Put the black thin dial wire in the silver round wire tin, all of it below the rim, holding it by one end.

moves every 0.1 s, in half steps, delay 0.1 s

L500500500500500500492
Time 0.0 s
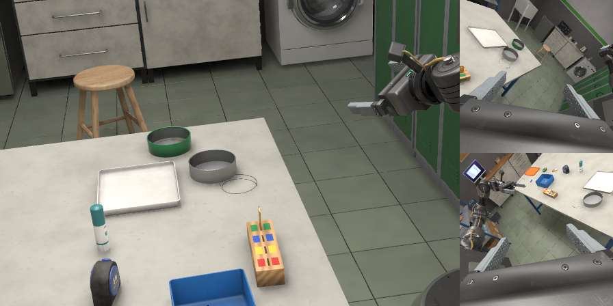C526 R574599690480552417414531540110e577593800 L556632570450531581571460559110e652632523

L498502501501498498500
L492506506499496498484
L482514511498490493500
L469522518497484489492
L457532525496478484500
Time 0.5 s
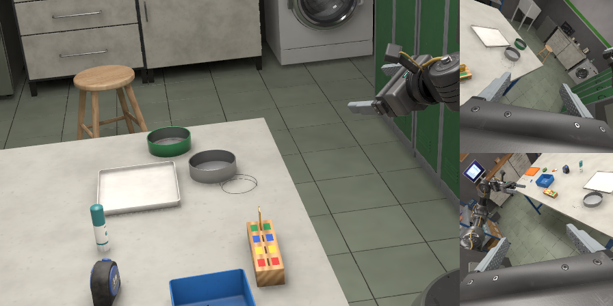C526 R574599689480552417414531540110e577593800 L554634572448533579567458562088e651633523

L446540532493472481491
L441546536494468479500
L439546536492464477492
L439548536494464477500
L439548536492464477492
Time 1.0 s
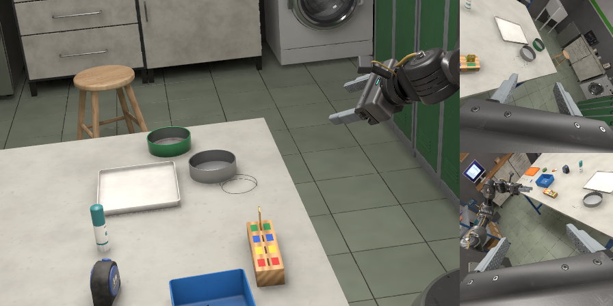C526 R574599689480552417414531540110e577593800 L541644579438546563543452577069e640639525

L441548536492466477500
L441546536492466477492e417504531
L441548534494466477500e422488530
L443548535492466477492e422474530
L443548535492466477500e418468536
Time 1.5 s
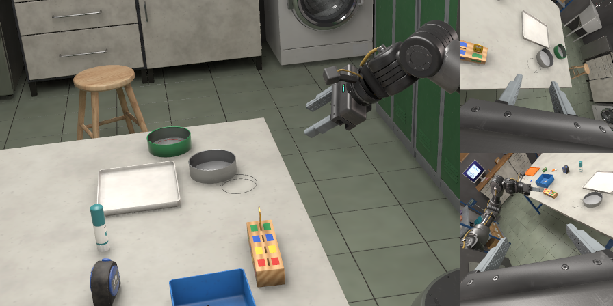C526 R574599689480552417414531540110e577593800 L527655588433561542511452587047e621642532

L443548537492466477492e414466543
L443548535492464477500e411464552
L445548536492464477492e412456557
L445548536492464477500e414454562
L445548536494466477492e416450570
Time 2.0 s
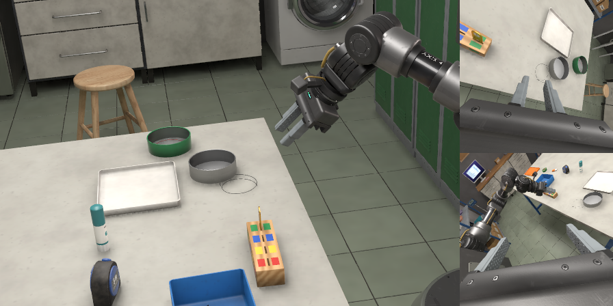C526 R574599689480552417414531540110e577593800 L513667596438576520477458588029e601634543

L447548538494466477500e414452584
L447548536493466475487e416450591
Re500502500 L446552540496466478500e422454599
L441552543501466482500e429456602
L435560549508468488500e439478603
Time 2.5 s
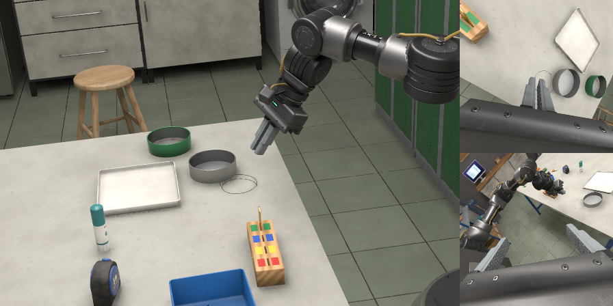C526 R574599690480552417414531540110e577593800 L500678605450587501447468579006e582622562

L427562553514472494500
L429562554517476499500
L437556548518478501500
L453544538514482502500
L469530526510488501500
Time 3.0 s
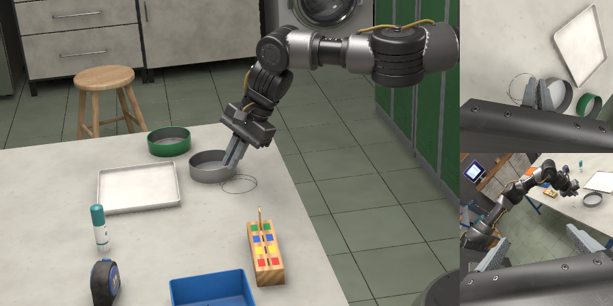C526 R574599690480552417414531540110e577593800 L484691616453588500430463562006e570623585

L485516516
L494508506504498501500
hold
hold
hold
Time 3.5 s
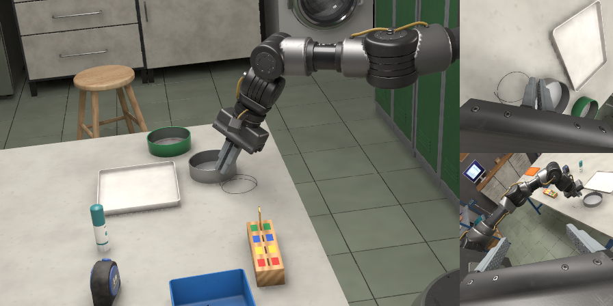C526 R574599690480552417414531540110e577593800 L482694619453588501428461557006e569626591

Le500508500
Le502524499
Le501532502
Le504538501
Le503538505
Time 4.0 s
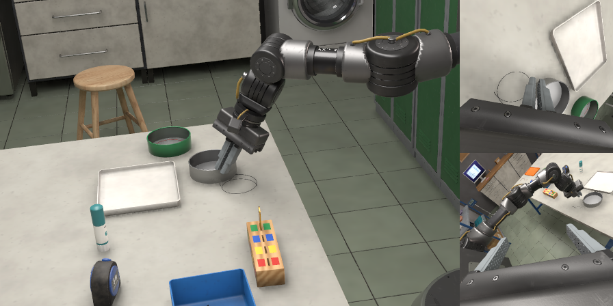C526 R574599690480552417414531540110e577593800 L481694619453588502428461558006e569630591

Le504544507
Le503540509
Le506540508
Le505538510
L500500500500500500500e505536512
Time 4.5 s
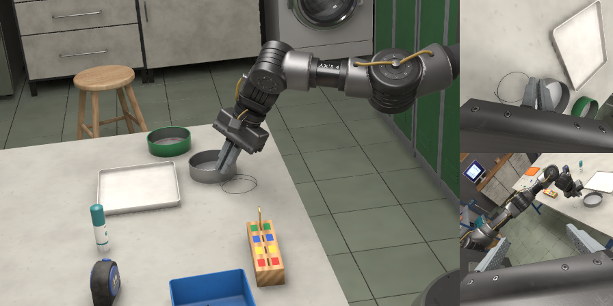C526 R574599690480552417414531540110e577593800 L482694619453588502428461558006e570639592

Le506540514
Le507544517
Le507540517
Le509542519
Le510544522
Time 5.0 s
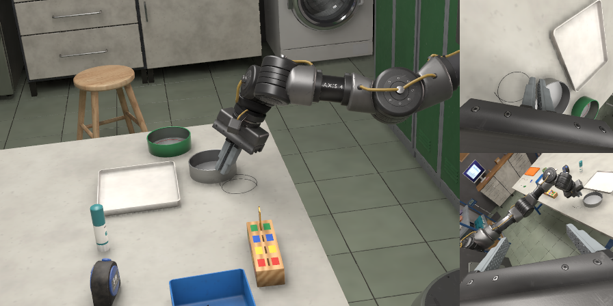C526 R574599690480552417414531540110e577593800 L481694619453588502428461558006e571648596

Le511546524
Le511542524
Le513542527
Le512540529
L498508499
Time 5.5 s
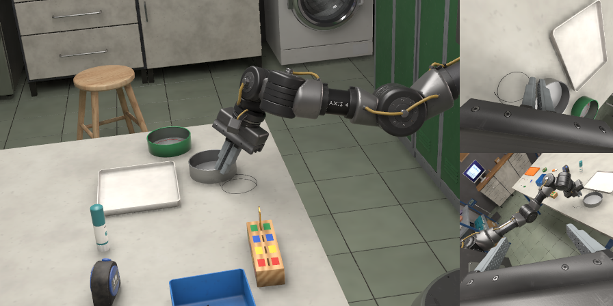C526 R574599690480552417414531540110e577593800 L481694619453588502428461558006e574658601

L494516498
L484528497
L478540497498502499500
L479538508
L487522523
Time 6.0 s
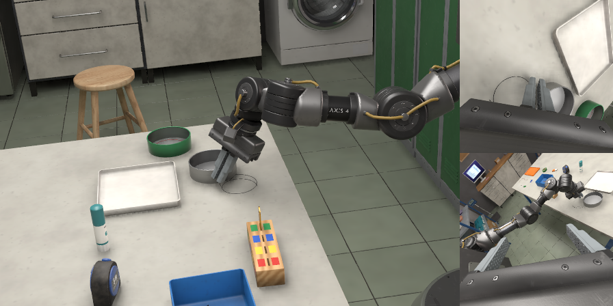C526 R574599689480552417414531540110e577593800 L478700618454589502428462558006e575660603

L493508538
L496500541
L497500537
L499500531
L505500518e507516512
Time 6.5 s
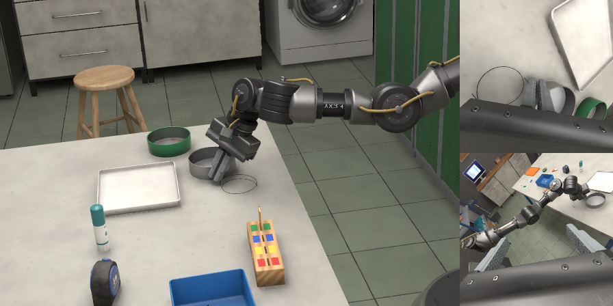C526 R574599690480552417414531540110e577593800 L477702626454589502429462559006e573658607

L515500505e512526502
L535500490
L550500480
L560500474
L564502474
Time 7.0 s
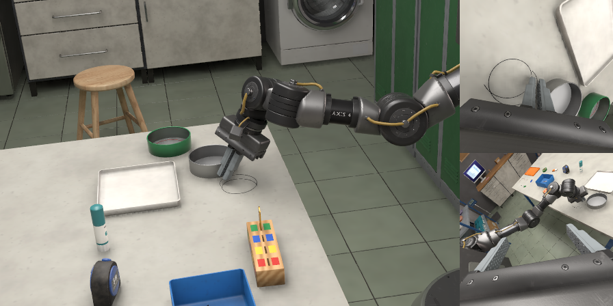C526 R574599690480552417414531540110e577593800 L484702626453588502429461559006e577665607

L555506477
L543512482
L537512488e525538520
L541508489e527542535
L546504487e532544552
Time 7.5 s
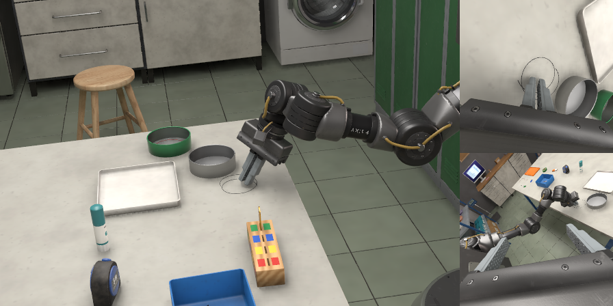C526 R574599689480552417414531540110e577593800 L495704621453588502429461558006e584677608

L548504485e532542558
L551504484e533538562
L551504484e532534560
L546504487e528526552
L538504491e523520541
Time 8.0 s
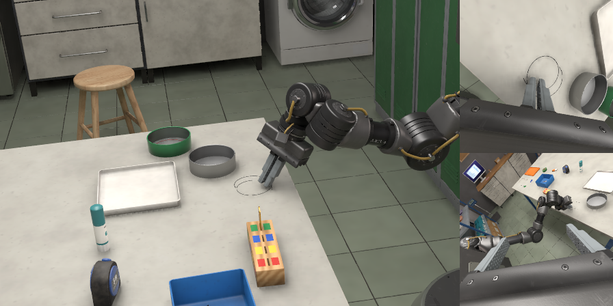C526 R574599690480552417414531540110e577593800 L506704617453588502429461559005e591686621

L525498495
L511490497
L497476503
L486462506499500496500
L475468513500500485500
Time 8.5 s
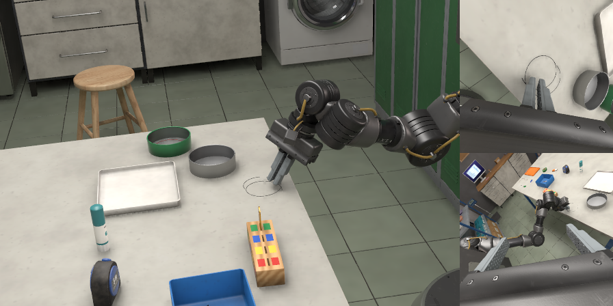C526 R574599689480552417414531540110e577593800 L509701617453588502429461558006e593688628

L469482520499500475500
L466498523500500466500
L464504522499500462500
L464504522499500462500
L466504523498500464500
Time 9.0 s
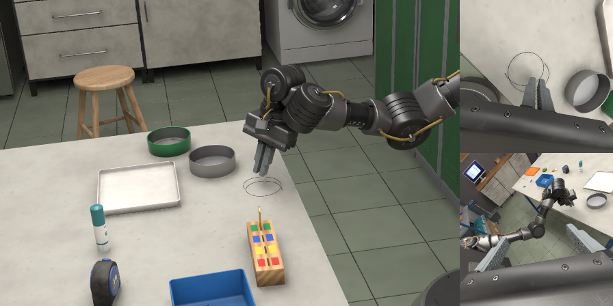C526 R574599690480552417414531540110e577593800 L502699621475597501422479559006e582675625

L471502520499500468500
L476502518500500473500
L481500513500500481500
L488500507500500487500
L493500504
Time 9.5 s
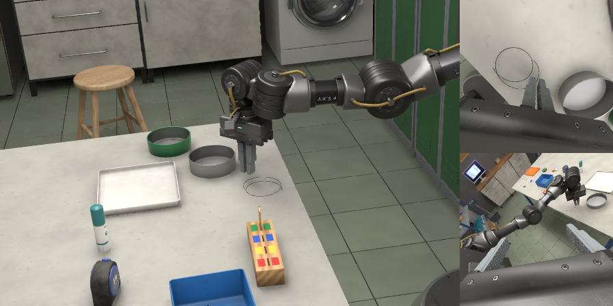C526 R574599690480552417414531540110e577593800 L496700626498600500419499559006e570652616

L498500501501500498500
hold
hold
L498504499500498500500
L497512497500494500500
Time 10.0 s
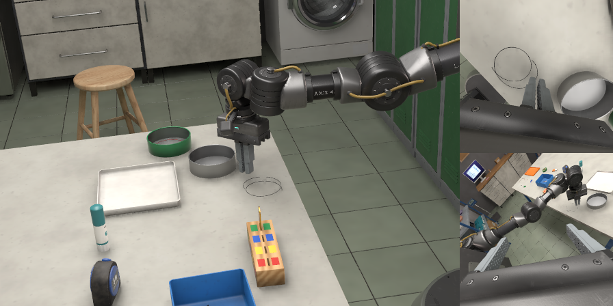C526 R574599689480552417414531540110e577593800 L495700626500600500419500559006e569647616

L497518495500492500500
L497522495499492502500
L499520498
L498518499500498500500
L500514500
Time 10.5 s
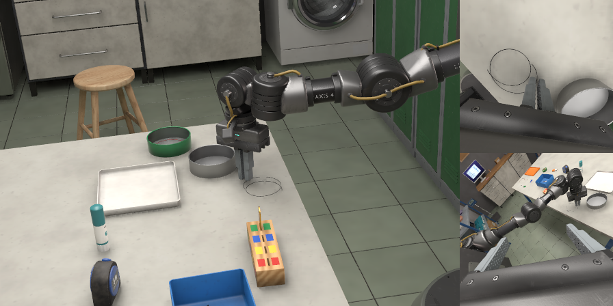C526 R574599689480552417414531540110e577593800 L495704625500600500416500555006e569648615

L500512500
L500508500
L500504500
L500504500500500500494
hold
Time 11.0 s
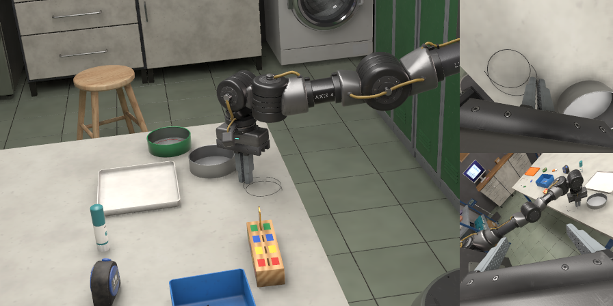C526 R575599690480552417414531540110e577593800 L495705625500600500416500555006e569647615

hold
hold
hold
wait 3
L501496498
L501486498500500500500
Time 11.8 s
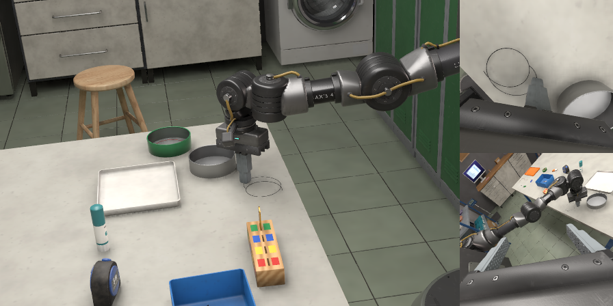C526 R574599690480552417414531540110e577593800 L494705625500600500416500555000e569647615

L502464501501502504500
L504444501500506508500
L506426502500510515500
L505414497500514519500
L505418497500514519500
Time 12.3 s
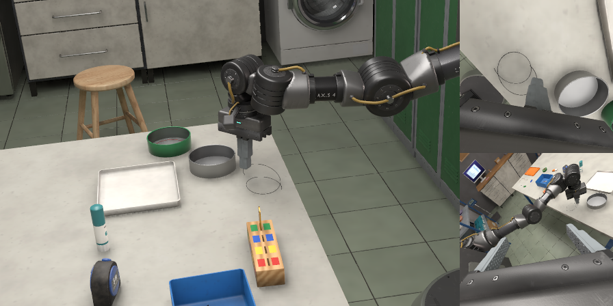C526 R574599690480552417414531540110e577593800 L495694625493600500419494558000e570651616

L502428501499512516500
L501438502498510514500e507514533
L488444519499512516500e506512529
L470450545500514519500e502498521
L449462566499516523500
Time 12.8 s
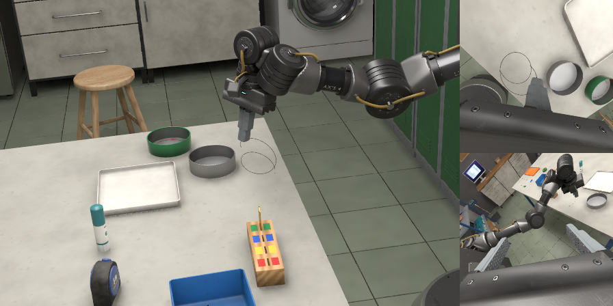C526 R574599690480552417414531540110e577593800 L494679627479598501427483566000e572655624

L439480577499516525500
L436496581499516525500
L436498581501516523500
L440498572502516521500
L450496562500514519500
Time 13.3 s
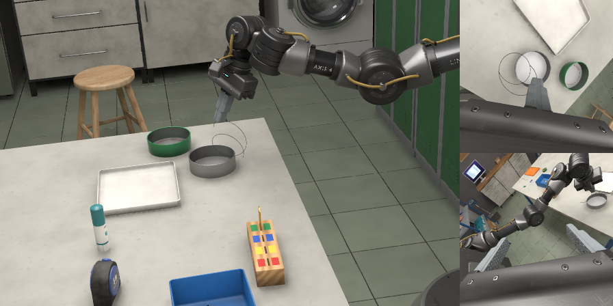C526 R574600690480552417414531540110e577593800 L480675645462592504440472575000e569648624

L463498547499510516500
L474498532500506513500
L487500515
hold
hold
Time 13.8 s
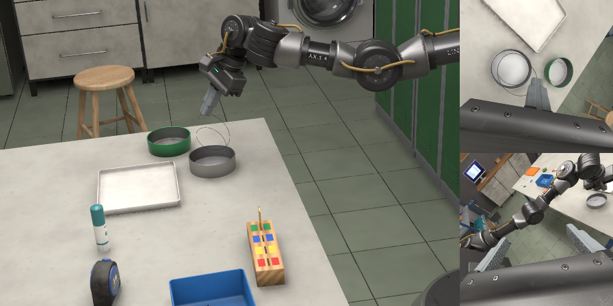C526 R574599690480552417414531540110e577593800 L473674653454588507448467578000e568642626

hold
hold
hold
hold
hold
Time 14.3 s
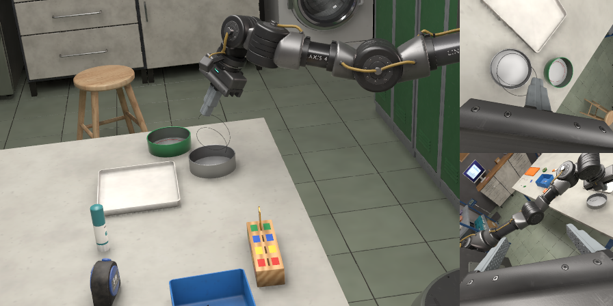C526 R574599690480552417414531540110e577593800 L473674653454588507448466578000e568642626

hold
L500500500
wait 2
L499504498
L495512494
L494530494
L494546494
L497560497
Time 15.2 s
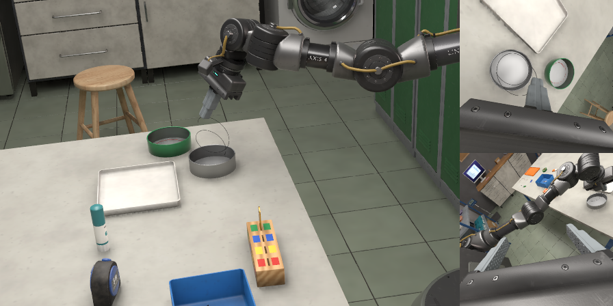C526 R574599690480552417414531540110e577593800 L473677653454588507448466578000e568642626

L497564497
L494558494
L489550488
L484540485
L484536485
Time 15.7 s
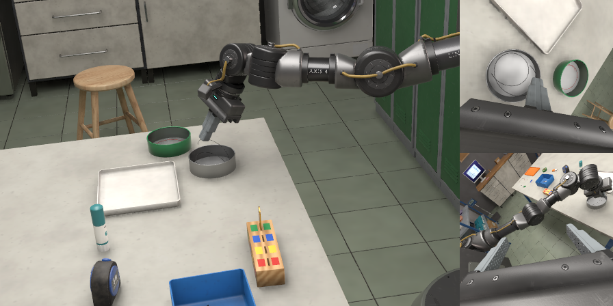C526 R574599690480552417414531540110e577593800 L471690651454588507448466578000e569645625

L489536488
L495538494
L500536500
L502530501
L500518500
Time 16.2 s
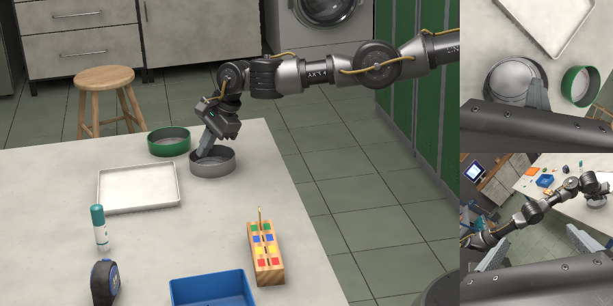C526 R574599690480552417414531540110e577593800 L469700649454588507448466578000e568642627

hold
hold
hold
L500500500500500500510
L500500500500500500509
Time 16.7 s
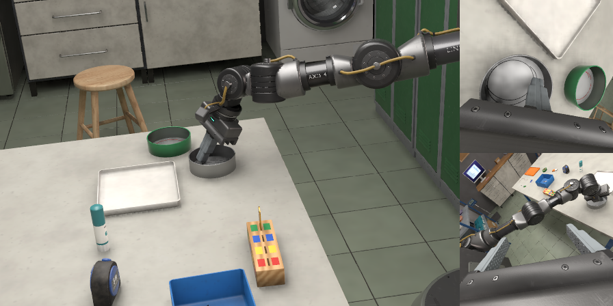C526 R574599690480552417414531540110e577593800 L469702649454588507448466578000e568642627

hold
hold
hold
L505498497
L512496493
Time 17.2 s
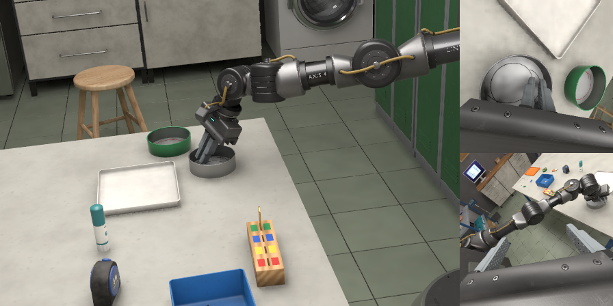C526 R574599690480552417414531540110e577593800 L469702649454588507448466578008e568641628

L521494487
L526490485
L523474486
L517456491
L516434495
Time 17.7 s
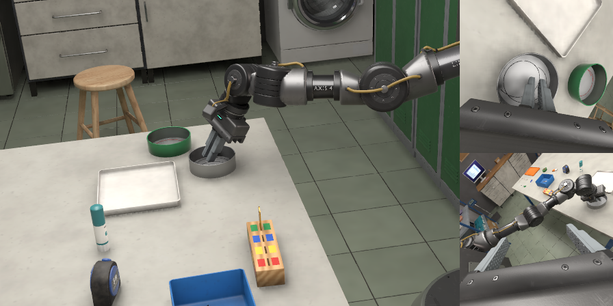C526 R574599689480552417414531540110e577593800 L473699646453588507448466578008e570652621

L523422494501502498516
L538414493
L555412492501502498529
L562420490500500500500
L557430490500500500518
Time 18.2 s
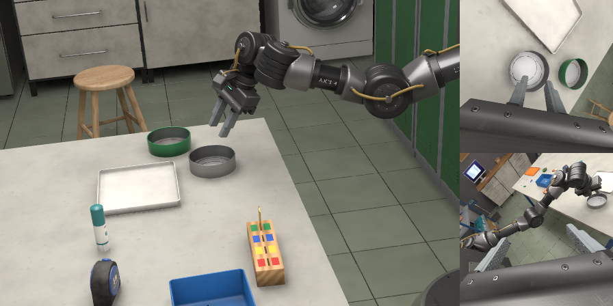C526 R574599689480552417414531540110e577593800 L482680645454588508449466579037e571654620

L544450493
L530466497
L515484498
L506494500
hold
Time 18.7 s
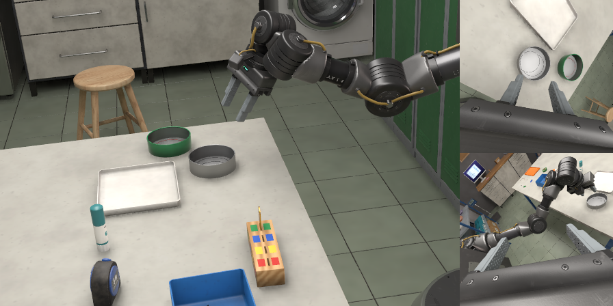C526 R574599690480552417414531540110e577593800 L490671643453588508449466579050e574657631

hold
hold
hold
hold
hold
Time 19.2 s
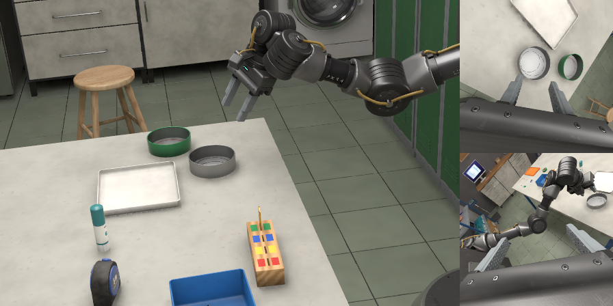C526 R574599690480552417414531540110e577593800 L490671643454588507448466579050e573657631

hold
hold
hold
hold
hold
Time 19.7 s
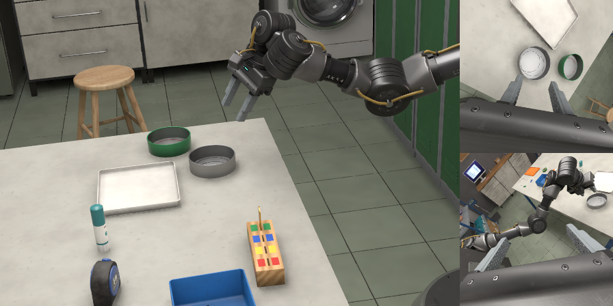C526 R574599690480552417414531540110e577593800 L490671643454588508448466579050e573657631

done
